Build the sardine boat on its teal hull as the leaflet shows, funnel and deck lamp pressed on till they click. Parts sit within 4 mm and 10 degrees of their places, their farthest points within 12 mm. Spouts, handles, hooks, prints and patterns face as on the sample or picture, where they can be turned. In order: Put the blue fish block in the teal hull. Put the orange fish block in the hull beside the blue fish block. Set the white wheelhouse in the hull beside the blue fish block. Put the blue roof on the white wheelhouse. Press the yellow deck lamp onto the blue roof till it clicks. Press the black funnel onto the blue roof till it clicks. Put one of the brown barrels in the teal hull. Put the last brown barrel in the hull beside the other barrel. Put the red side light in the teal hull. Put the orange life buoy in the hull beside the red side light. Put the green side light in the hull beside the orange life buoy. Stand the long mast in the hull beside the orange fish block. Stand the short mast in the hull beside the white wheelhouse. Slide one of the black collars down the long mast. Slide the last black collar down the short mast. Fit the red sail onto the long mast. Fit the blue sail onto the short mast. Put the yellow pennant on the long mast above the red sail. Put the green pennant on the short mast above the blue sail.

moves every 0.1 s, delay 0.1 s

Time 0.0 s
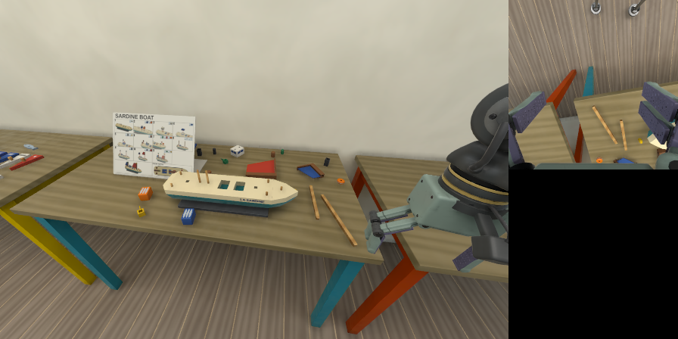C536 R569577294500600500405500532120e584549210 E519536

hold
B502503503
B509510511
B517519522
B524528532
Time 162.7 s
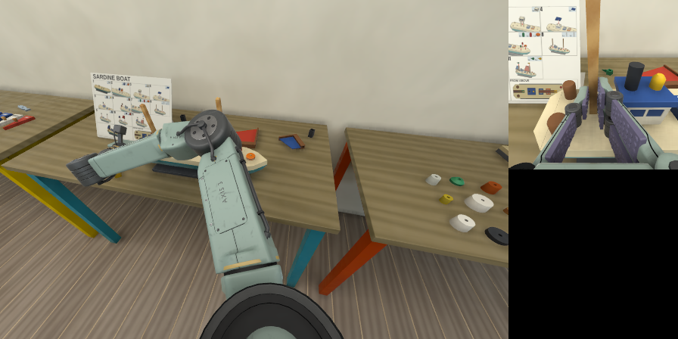C545 R405600392518525595598501481011e480558330 E512544

hold
hold
R500505500
R501502501498500500511
hold
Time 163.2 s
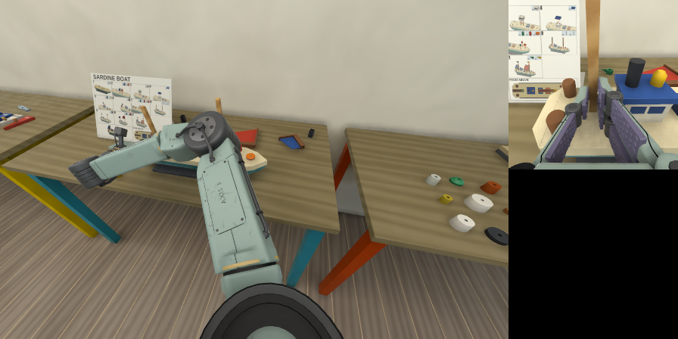C545 R404601392518524595598501481011e479558330 E512544

R500499500
hold
R500499500
hold
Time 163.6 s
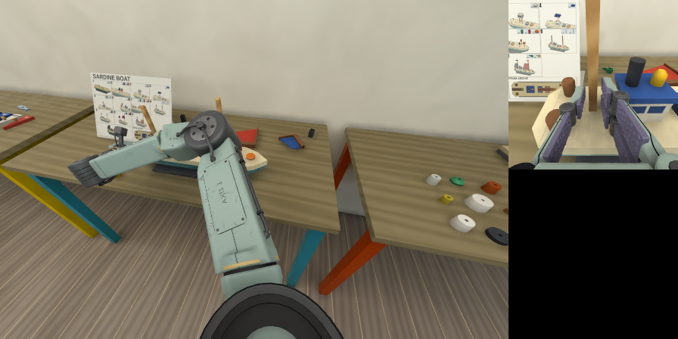C545 R405601392518525595598501481022e479558330 E512544

hold
hold
R497498489501499500500
R495495477502498501500
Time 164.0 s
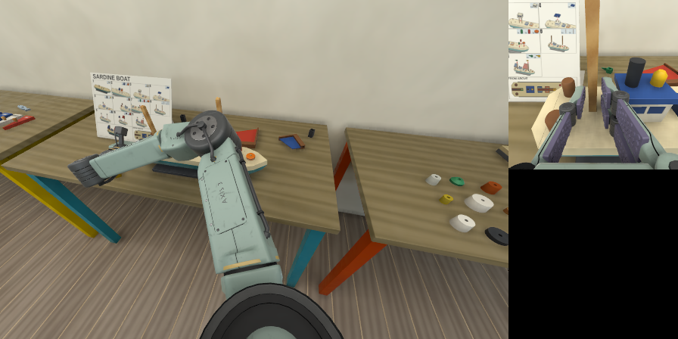C545 R405601392518525595598501481022e480558330 E512544

R496491470504498503500
R502489470505498504500
R515488477502501504500
R529487484499504504503
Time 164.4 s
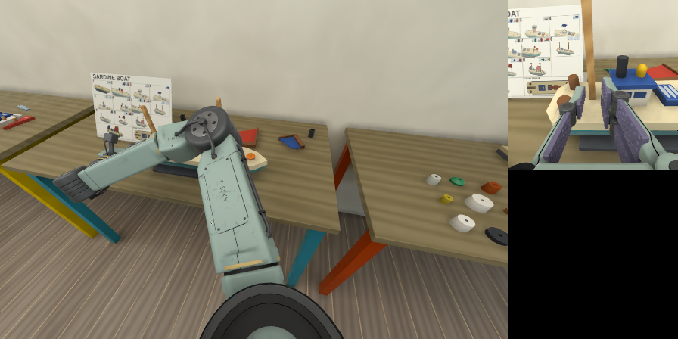C545 R405597379514521597599506485022e480555330 E512544

R541486489496506503500
R547487491495507503505
R550487491495508503500
R550487492496509503500e538486498
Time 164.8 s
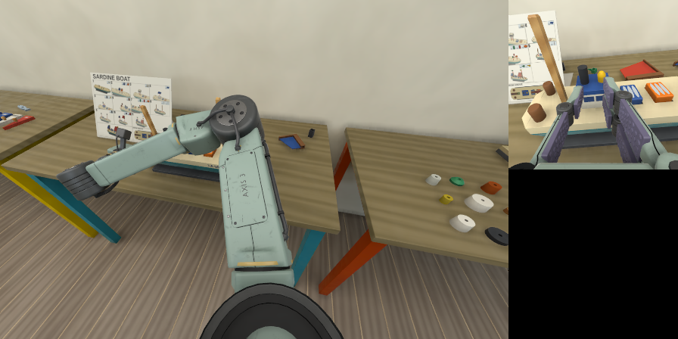C545 R422591375520527594597510476027e493550331 E512544

R550487492496509503500
R551488492496509503504
R551488493496509503500
R551488493496508503500
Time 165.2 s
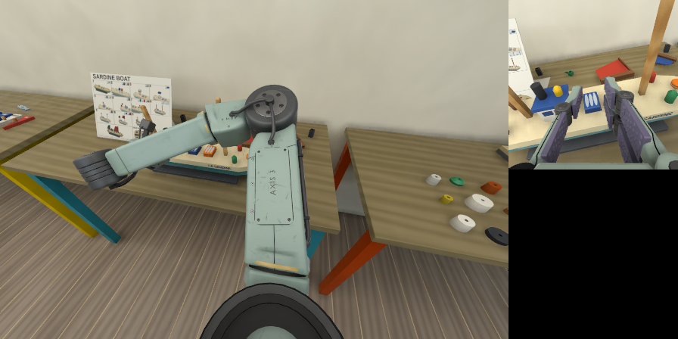C545 R442586371529534590593513465031e509545330 E512544

R550488493496508504500
R551488493496508504503
R551490495496508504500
R550492498496508503500
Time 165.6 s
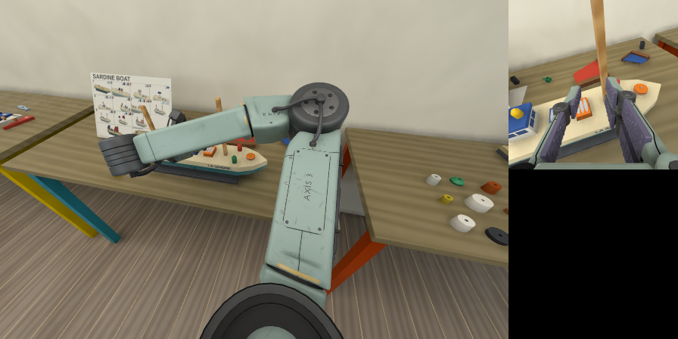C545 R463581368536541584588515455034e528543325 E512544

R552495502496508503500
R551498507496506503504
R547503514497505502500
R545507520497504501500
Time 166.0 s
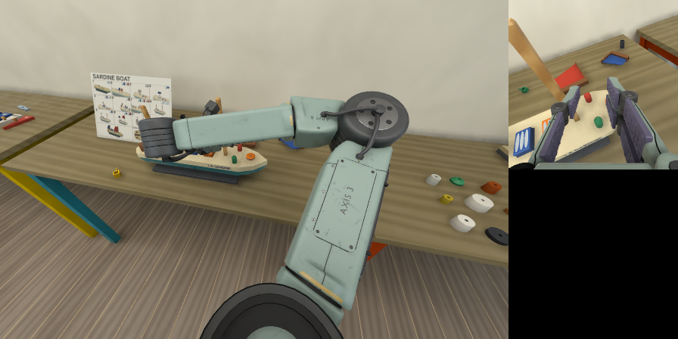C545 R485579370542547578582517446038e547543318 E512544

R542511525497502500500
R540514528496501500500
R538515530497501500500
R537516530497501500500
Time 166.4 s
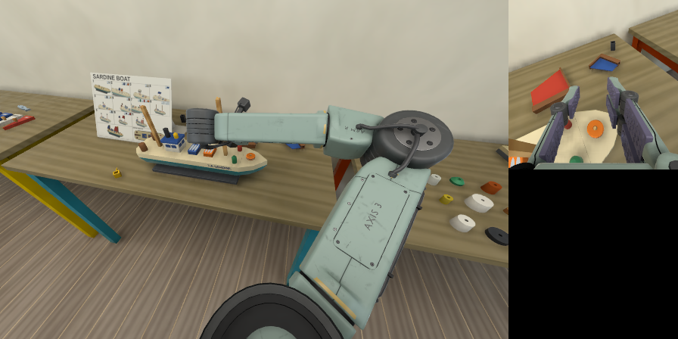C545 R502584381544551574581514442038e561548310 E512544

R536516530497500499500
R536516531497500499500
R534516532497500500500
R535517532497500500500
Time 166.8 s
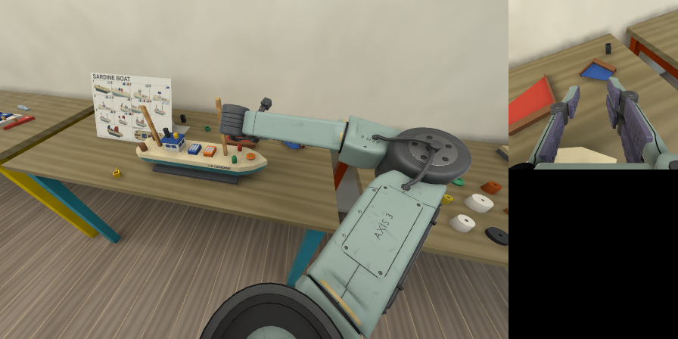C545 R518591395545554571580510441038e568553306 E512544

R535517532498500499500
R534517532498499499500
R534518534497499499500e502508501
R533517533497500499500
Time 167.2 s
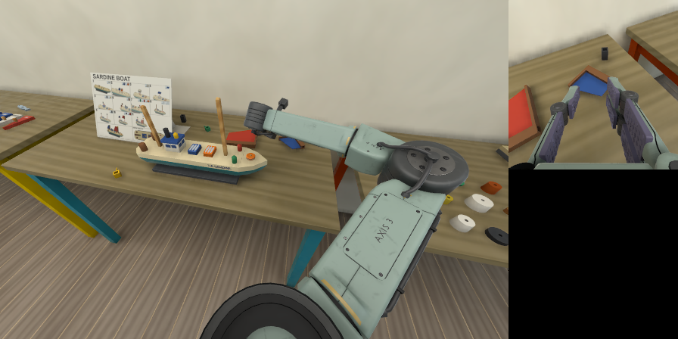C545 R535600411546557568580506441038e571559305 E512544

R533517532498500499500
R533518532498500499500
R533518533497499499500
R532517533497499499500
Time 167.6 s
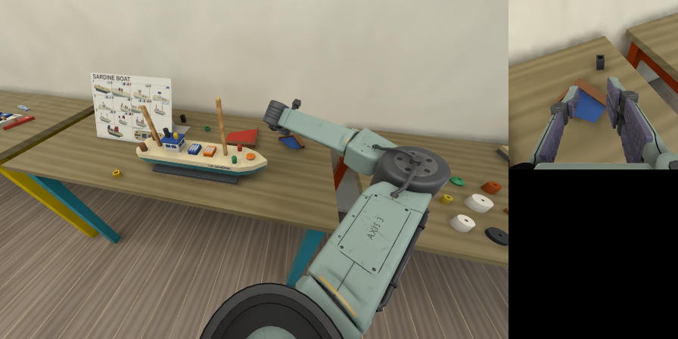C545 R547606423547559566580503440038e570563307 E512544

R532517533498500500500
R531517531498500500500
R525516526498499499500
R517512519
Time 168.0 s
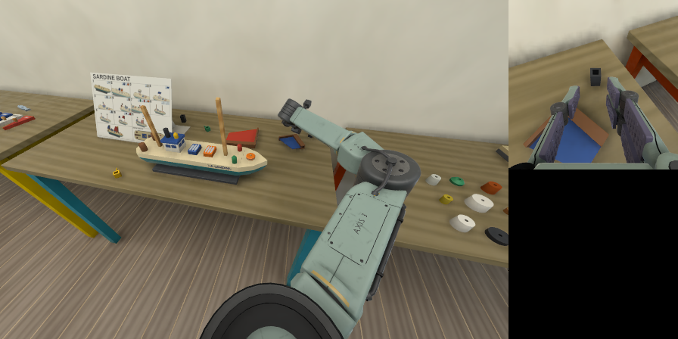C545 R562614437547562563580500440038e565570314 E512544

R508506511
hold
hold
R498500500
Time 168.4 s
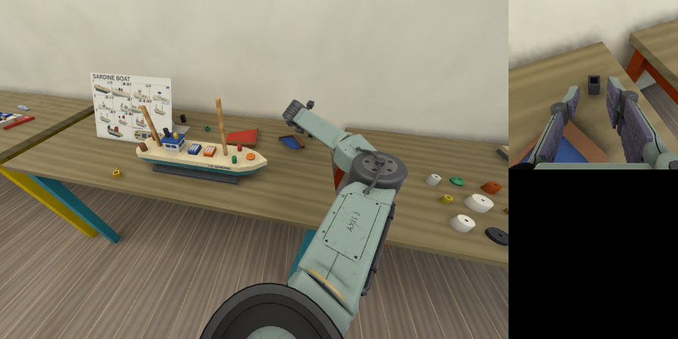C545 R565616440547562563581499441038e563572315 E512544

hold
hold
hold
R499500500
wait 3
R505505505
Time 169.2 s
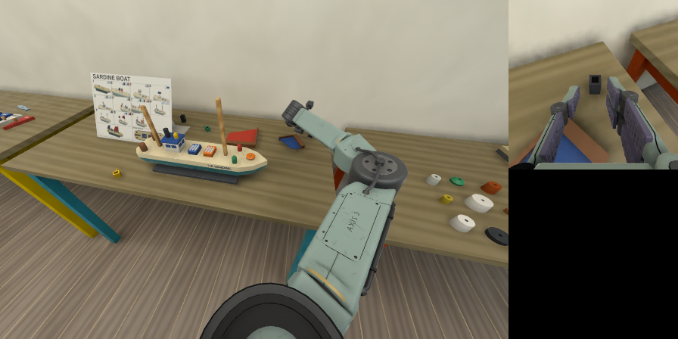C545 R564616440547562563581500441038e563572315 E512544

R511510510
R514514513
R513515514
R511514514
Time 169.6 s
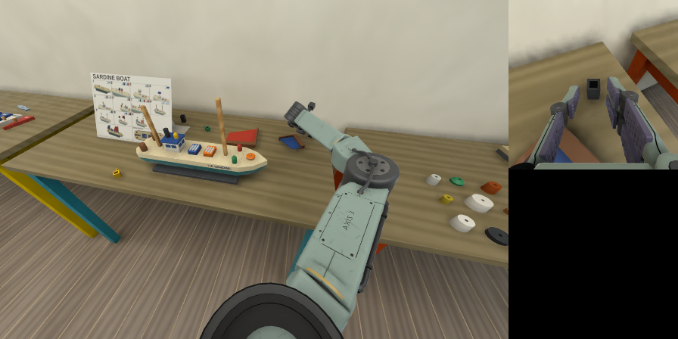C545 R568619444547562563581499441038e561575317 E512544

R509511512
R505506507
R502502502
hold
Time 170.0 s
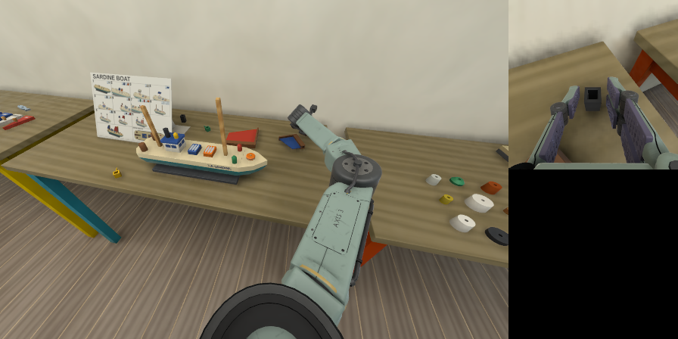C545 R572624448547562563581499441038e557578321 E512544

R500500500500501500462
hold
hold
hold
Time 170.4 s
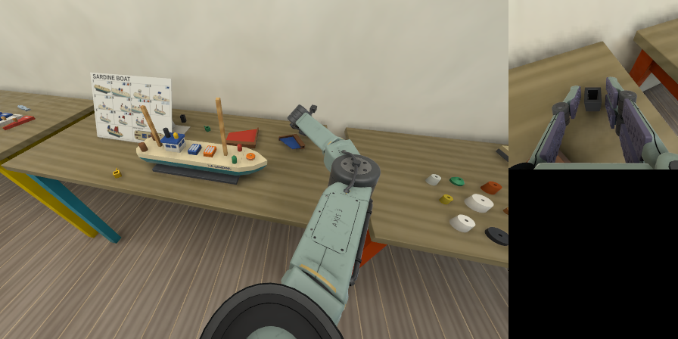C545 R571624448547562563580499440032e556578321 E512544

hold
hold
hold
hold
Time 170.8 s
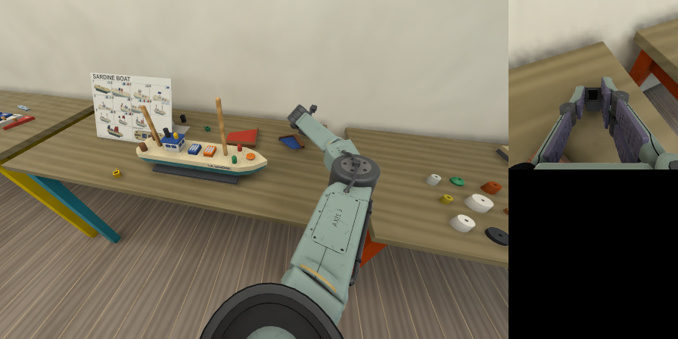C545 R572624448547562563580499440021e557578321 E512544

hold
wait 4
R501500500
hold
hold
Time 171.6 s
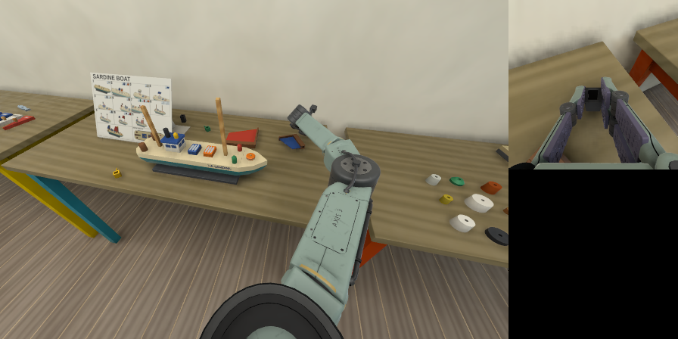C545 R572624448547562563580499440021e557578321 E512544

hold
R499488500
R498475499500499500500
R491464494
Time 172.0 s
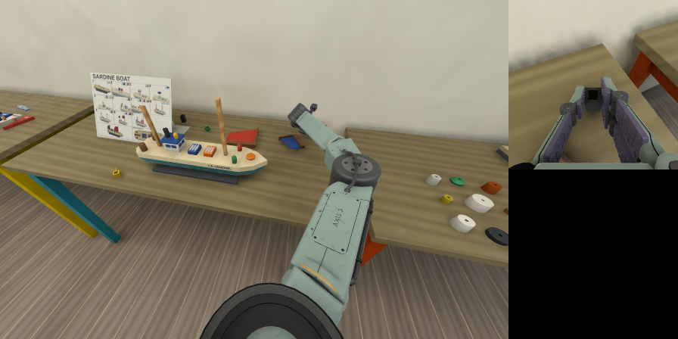C545 R571621448547562563580500440021e557578321 E512544

R482461489500498500500
R471458483500496500500
R463458478500496500500
R458458474500495500500e509468486
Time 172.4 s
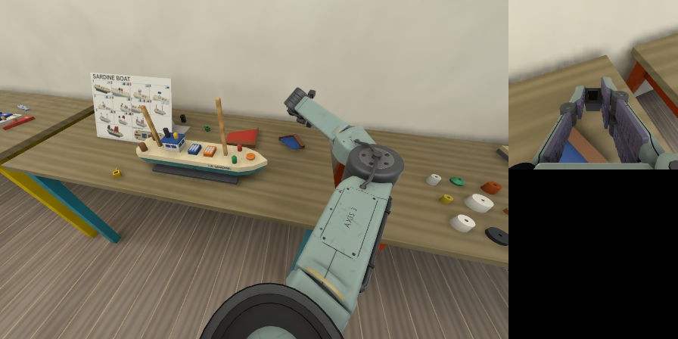C545 R563604443545561565583500444021e561569317 E512544

R456460473499494500500
R456462473499494501500
R454463473499494501500
R454464473499493500500
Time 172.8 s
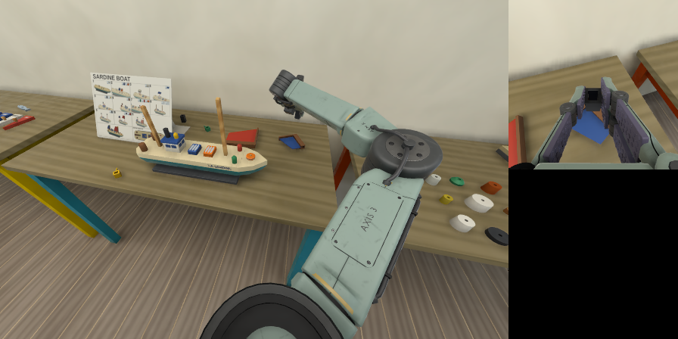C545 R544587431539561569587500451021e564556311 E512544

R454464473499493500500e499485494
R454464472499493500500e499492497
R452463472500493500500e496492500
R453463472500493500500e494496504
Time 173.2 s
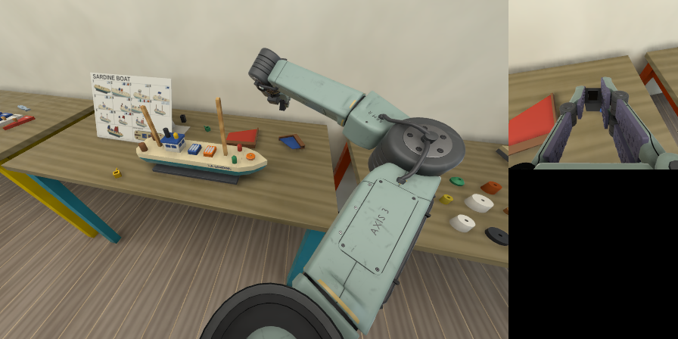C545 R525572419532562572592499460021e564549308 E512544

R453463473499493500500e491494505
R454465473499493500500e488497509
R454464473500493500500e485496511
R453464473500494500500
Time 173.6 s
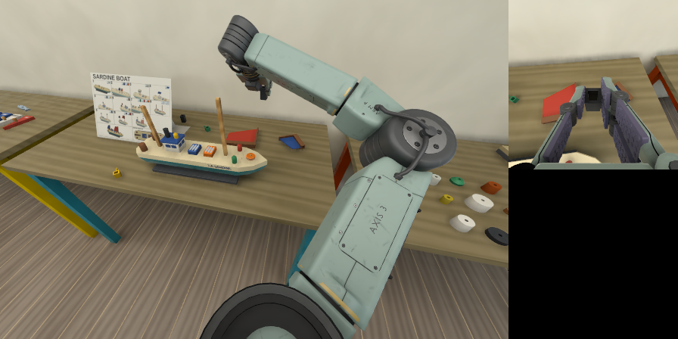C545 R505556407524562575595499470021e561547310 E512544

R454465473500494500500
R452467471500495500500
R453471472499496500500
R459480475499496500500
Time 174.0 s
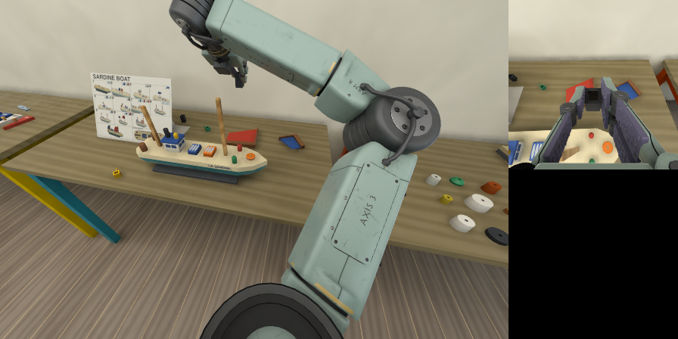C545 R485542395518561577597499477021e552540312 E512544

R469492481
R482506489
R490514495500499501500
R498512499
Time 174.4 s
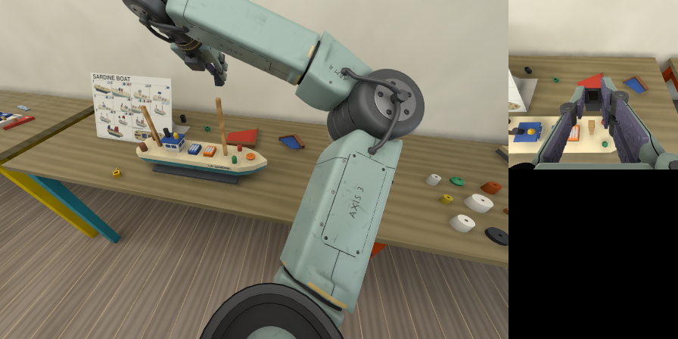C545 R474540387516562577598499480021e544534314 E512544

hold
R500501500500500500500
hold
hold
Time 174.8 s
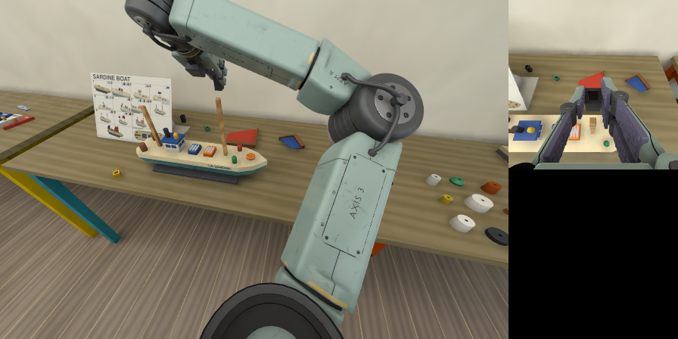C545 R474542387515562577598500481021e545536314 E512544

hold
R499501495
R498503490
R498505488
R498506489
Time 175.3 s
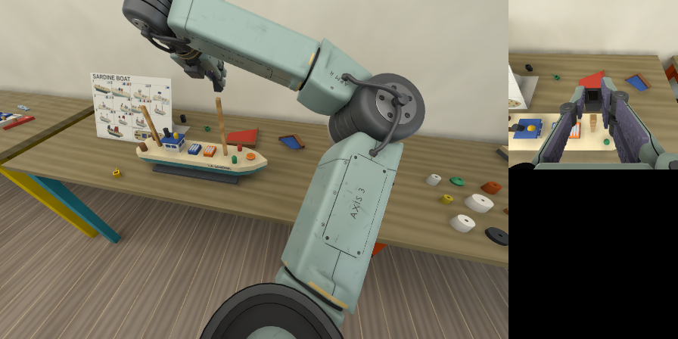C545 R473543385515562577598500481021e546536314 E512544

R499507493
R499508497
R500510499
R500510499
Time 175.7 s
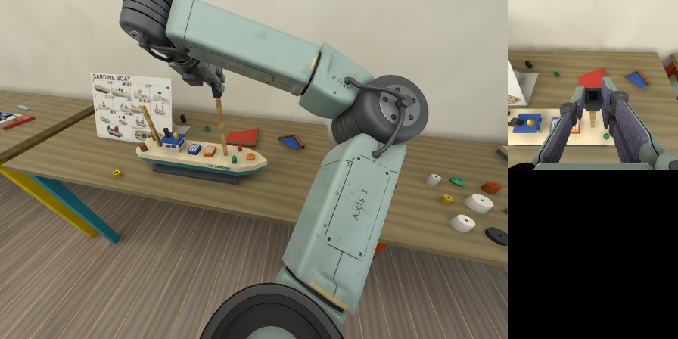C545 R473546382515562577598500481021e547536314 E512544

R500507500
hold
hold
hold
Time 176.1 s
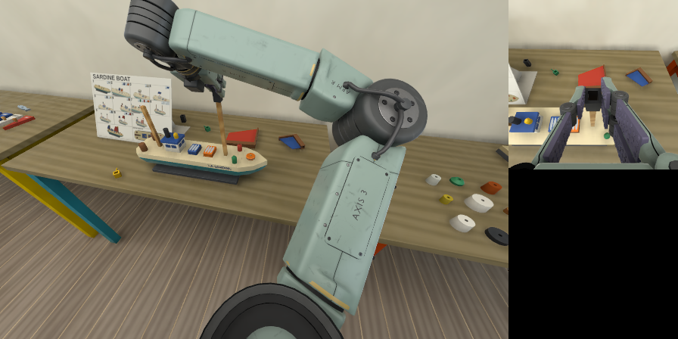C545 R473549382515562577598500481021e547538314 E512544

R500507500
R501516500
R501526501
R500532501e505516506
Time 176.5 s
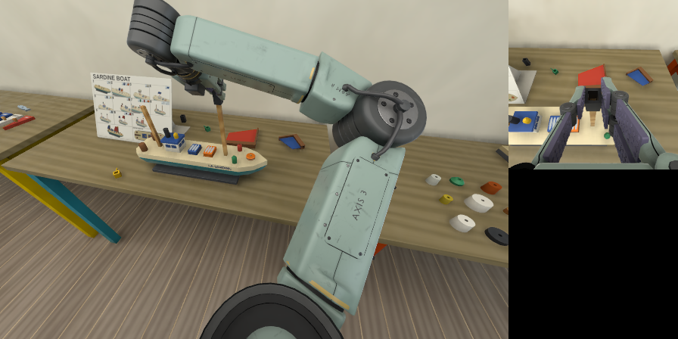C545 R473552382515562577598499481021e548539314 E512544

R500535500
R500537500
R500536500
R500536500
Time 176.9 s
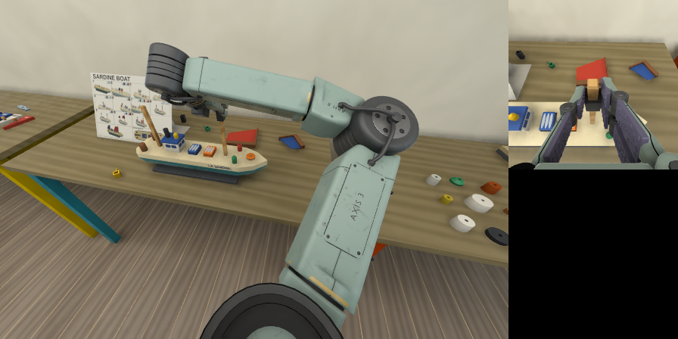C545 R473566382515562577598500481021e551545316 E512544

R500537500
R500537500
R500536500
R500535500
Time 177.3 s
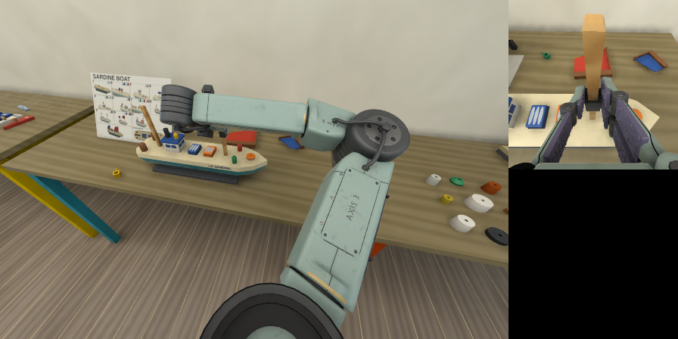C545 R473582382515562577598500481021e552552318 E512544

R500535499
R500531499
R500525500
R500517500
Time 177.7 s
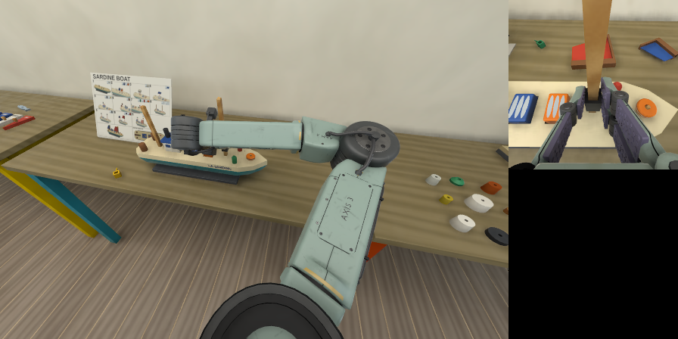C545 R473597382515562577598500481021e553558320 E512544

R500509500
hold
hold
R500501500499500500511
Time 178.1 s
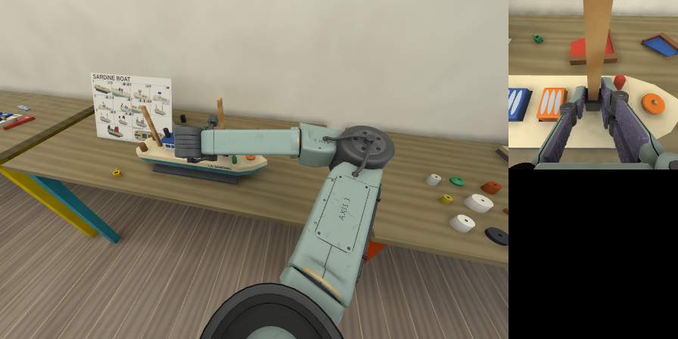C545 R473601382515562577598500481021e553561321 E512544

hold
hold
hold
hold
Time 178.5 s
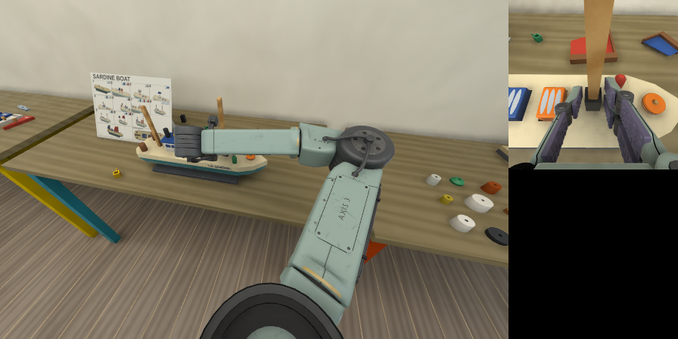C545 R473601382515562577598499481032e553561321 E512544

hold
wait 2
R498493491
R497486482
R498479476498502500500
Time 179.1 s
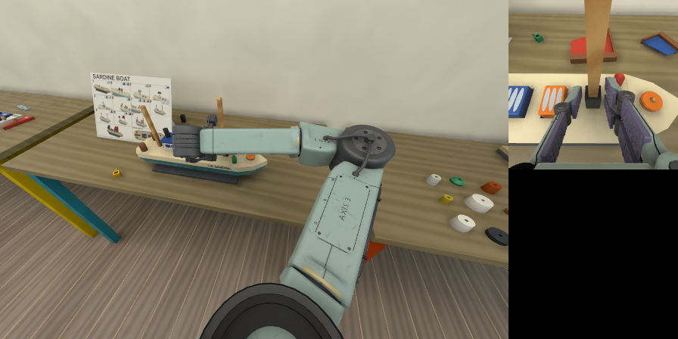C545 R472599380515562577598500481032e553560320 E512544

R502476473494505501503
R511474471488510503500e499473491
R519471470482515505503e502470487
R525470472478518508500e506472483
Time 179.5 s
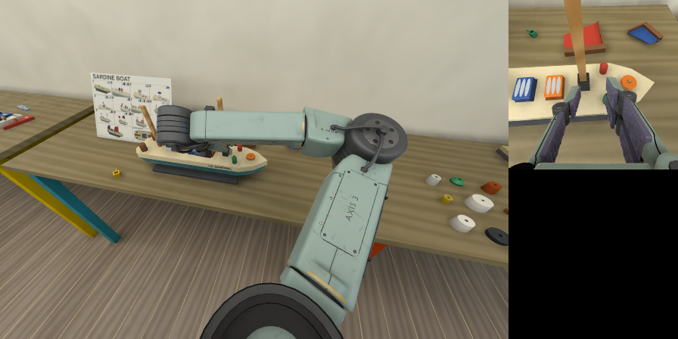C545 R475589368520571567596500471036e553553318 E512544

R527472474476520511500e509477482
R527474476477521512500
R525475477478520513504e512491485
R524477480479520515500e515496485
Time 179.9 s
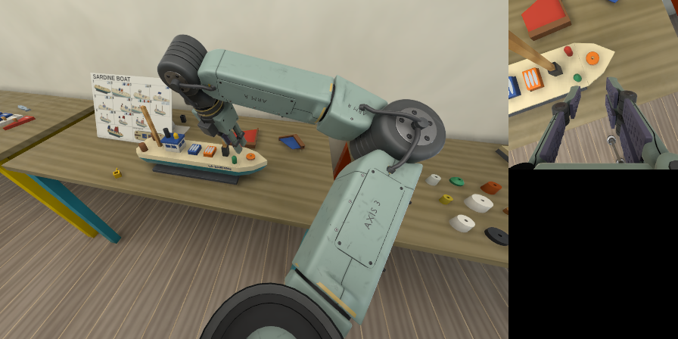C545 R486578357522592534584500446036e556544312 E512544

R524477481480520517500e518496481
R524478481481520519500e521501480
R524478481482521520500
R525477481484520520500e525504474
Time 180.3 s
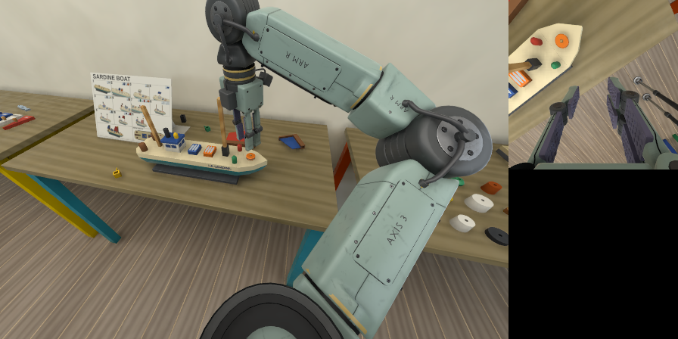C545 R496568349502600503565501424040e564543304 E512544

R526476481486520522500e527501466
R526475481488520523500e529507464
R527474480489520523500e529516465
R530472479491519523500
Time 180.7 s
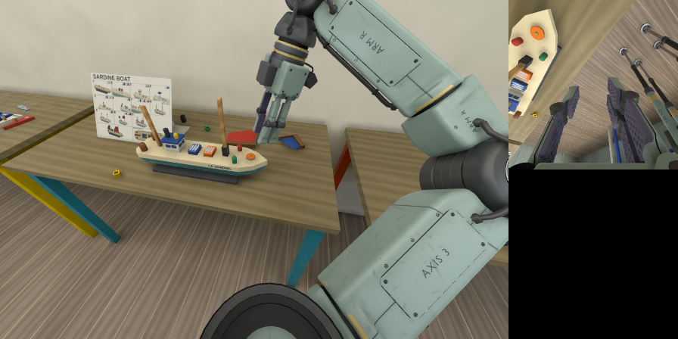C545 R507558341468594487539501408040e576545291 E512544

R531471478493517521500
R527475482495513516500
R518483487498507510500
R508491494499503505500
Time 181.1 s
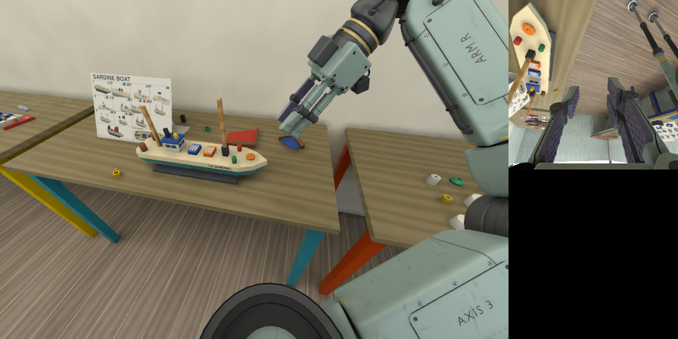C545 R519547333442580490517500402040e586552276 E512544

R503497498
hold
hold
hold
B501502500
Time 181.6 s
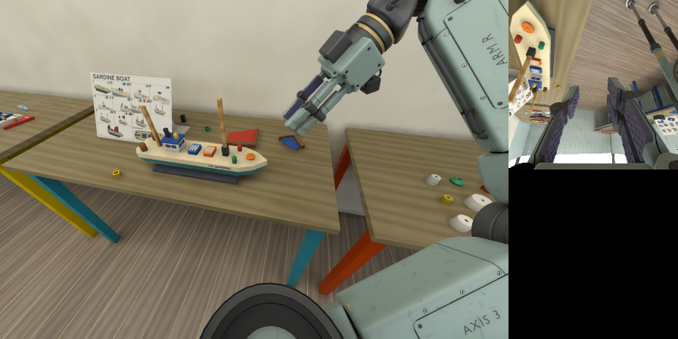C545 R521545332439579490516500401040e587553273 E512544

B503505500
B505509500
B507513500
B509517500
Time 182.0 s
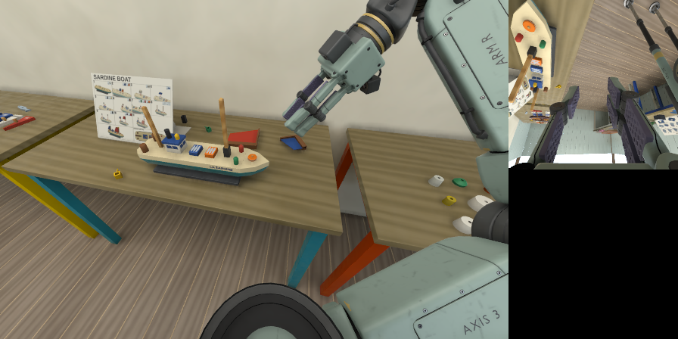C545 R521545332439579490516500401040e588553273 E512544

B510520500
B512523500
B514526500
B515529500
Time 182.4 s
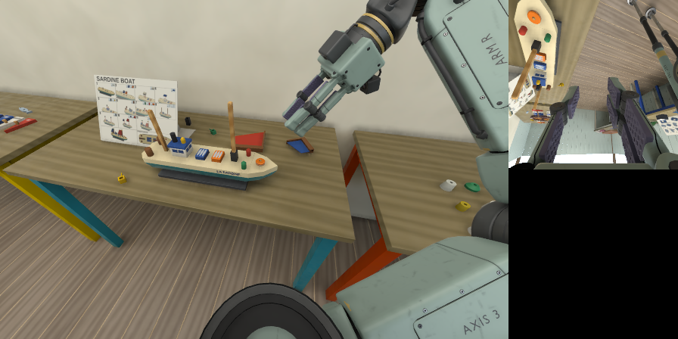C545 R521545332439579490516500401040e588553272 E512544

B517532500
B518534500
B520537500
B521539499
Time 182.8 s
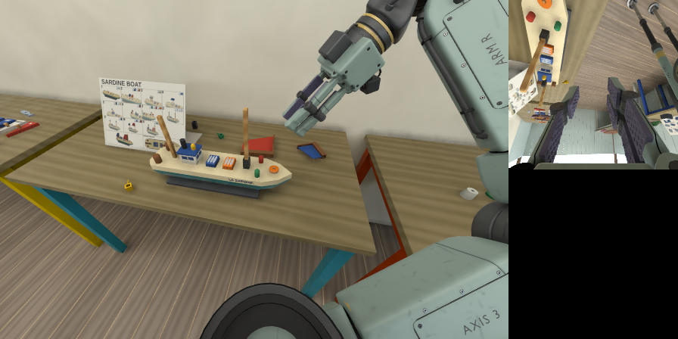C545 R521545332439579490516500401040e589553272 E512544

B522542499
B522543500
B523545500
B524545500
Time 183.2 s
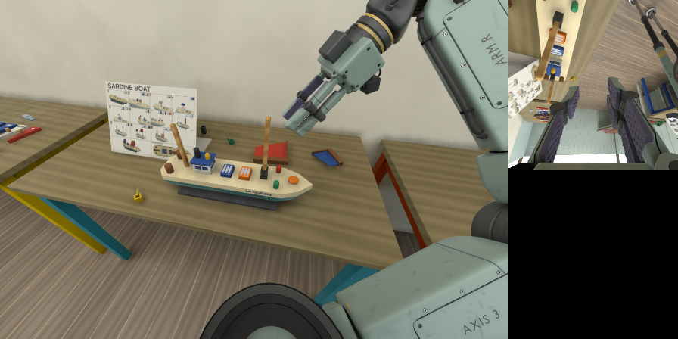C545 R521545332439579490516500401040e589553272 E512544

B524545500
B524546500
B523545500
B524546500
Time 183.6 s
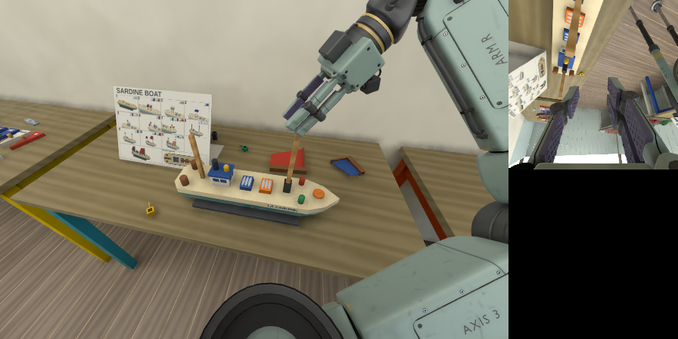C545 R521545332439579490516500401040e589553271 E512544

B524544500
B524544500
B522543500
B521542499
